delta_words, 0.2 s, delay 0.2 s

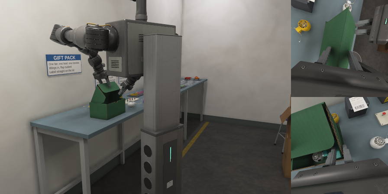R -194 298 1663, -59 74 32, 49 2 87, 22. L -294 230 1586, 28 90 33, 88 -10 -47, 54. Base. Camera 457, 0 20 98, 100 0 0

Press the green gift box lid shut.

R right 34 up 31 away 1 tipaway 0 L right 9 down 12 near 6 tipaway 3 tipleft 6 close 1 B500500500
